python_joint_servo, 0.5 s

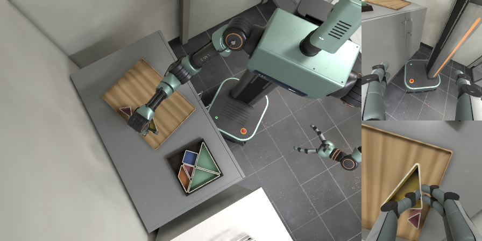R joints 26 30 76 27 -107 -9, 512 -450 105, -7 0 -100, 100 4 -7, 0, tips 0 -8 144, 12 6 146, -12 6 145. L joints -43 61 95 117 -75 -30, 165 328 49, -21 -82 -53, -98 16 14, 126, tips 0 75 145, 12 -74 147, -12 -74 147. Torso joints 779. Base. Camera 597 -210 1393, -15 -8 -99, -46 89 0
right.servo_j([0.447, 0.523, 1.334, 0.469, -1.876, -0.160])
right.gripper.move(0.000)
right.move_thumb(0.000, -0.008, 0.144)
right.move_index(0.012, 0.006, 0.146)
right.move_middle(-0.012, 0.006, 0.145)
left.servo_j([-0.759, 1.057, 1.654, 2.040, -1.317, -0.529])
left.gripper.move(0.126)
left.move_thumb(0.000, 0.075, 0.145)
left.move_index(0.012, -0.074, 0.147)
left.move_middle(-0.012, -0.074, 0.147)
torso.move(0.779)
base.move(0.000, 0.000, 0.000)

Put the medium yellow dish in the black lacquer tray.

right.servo_j([0.616, 0.231, 1.194, 0.208, -1.889, 0.220])
right.move_thumb(0.000, 0.022, 0.124)
right.move_index(0.012, -0.017, 0.132)
right.move_middle(-0.012, -0.016, 0.133)
left.servo_j([-0.759, 1.057, 1.653, 2.041, -1.316, -0.530])
